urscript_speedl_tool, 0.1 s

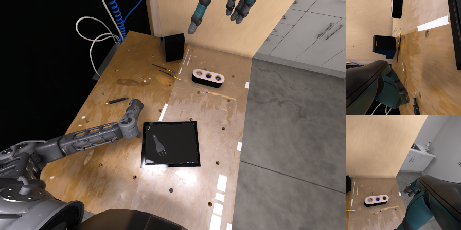R 92 199 311, -10 99 8, 83 4 55, 96, tips 15 -12 123, 21 106 124, 4 106 125, -13 107 122. L -233 679 317, -60 67 44, -59 0 -81, 0, tips 15 -40 124, 16 -52 125, 6 -44 74, -10 -40 66. Camera 758, 0 93 36, 100 0 0

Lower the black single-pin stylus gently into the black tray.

speedl(in_tool([0.000, 0.000, 0.000, 0.00, 0.00, 0.00]), a=5) # right
rq_move(0) # right
set_thumb([0.000, 0.000, 0.000]) # right
set_index([0.000, 0.000, 0.000]) # right
set_middle([0.000, 0.000, 0.000]) # right
set_ring([0.000, 0.000, 0.000]) # right
speedl(in_tool([-0.032, -0.004, 0.037, -0.29, 0.00, -0.26]), a=5) # left
rq_move(243) # left
set_thumb([-0.001, 0.093, 0.006]) # left
set_index([-0.003, -0.097, -0.002]) # left
set_middle([0.000, 0.000, 0.000]) # left
set_ring([0.000, 0.000, 0.000]) # left
